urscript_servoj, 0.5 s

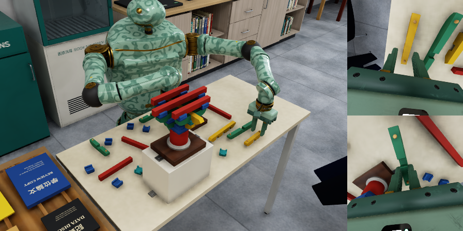R joints 104 20 -76 99 -138 130 33, 508 -50 896, -1 0 -100, -1 -100 0, 15. L joints 119 38 -110 68 -107 99 -73, 649 307 850, -1 1 -100, -94 -35 0, 34. Torso joints 173. Base. Camera 1439 -468 1642, -74 35 -57, 41 91 3
servoj([1.8082, 0.3430, -1.3219, 1.7324, -2.4021, 2.2684, 0.5695]) # right
rq_move(220) # right
servoj([2.0716, 0.6647, -1.9193, 1.1909, -1.8726, 1.7281, -1.2657]) # left
rq_move(177) # left
set_torso([0.173])
set_base([0.000, 0.000, 0.0000])

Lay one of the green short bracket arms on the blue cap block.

servoj([1.8997, 0.2510, -1.2814, 1.6897, -2.3781, 2.3644, 0.9371]) # right
rq_move(254) # right
servoj([2.0664, 0.6631, -1.9191, 1.1876, -1.8720, 1.7249, -1.2658]) # left
set_torso([0.174])
set_base([0.000, 0.000, -0.0005])
